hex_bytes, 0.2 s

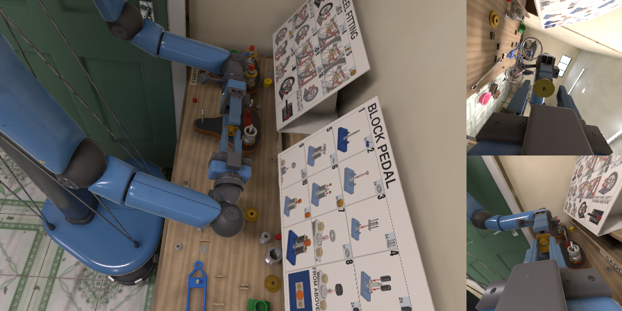R 66 662 465, 3 0 100, 98 17 -3, 22. L 66 662 490, -3 0 -100, 17 -99 -1, 56. Base. Camera 865, 9 85 52, 99 -11 0

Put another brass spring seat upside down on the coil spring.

800800800800800800D8D804802814800800800677800800800
